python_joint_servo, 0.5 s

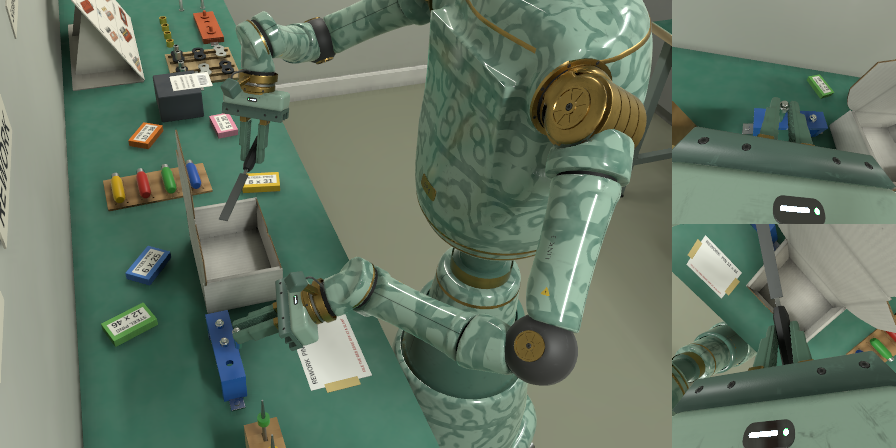R joints 47 36 -42 116 104 -120 -140, 439 -143 242, 18 29 -94, 86 -52 0, 18. L joints 34 42 -69 105 -6 -55 -82, 526 165 126, 89 -18 -42, -18 -98 4, 13. Torso joints 430. Base. Camera 616 898 984, -24 -72 -65, -96 29 3
right.servo_j([0.828, 0.634, -0.737, 2.029, 1.808, -2.099, -2.447])
right.gripper.move(0.018)
left.servo_j([0.597, 0.737, -1.197, 1.841, -0.107, -0.969, -1.438])
left.gripper.move(0.013)
torso.move(0.430)
base.move(0.000, 0.000, 0.000)

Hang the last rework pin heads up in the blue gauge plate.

right.servo_j([0.828, 0.635, -0.737, 2.029, 1.808, -2.099, -2.447])
right.gripper.move(0.000)
left.servo_j([0.610, 0.703, -1.215, 1.722, -0.161, -0.891, -1.445])
left.gripper.move(0.000)
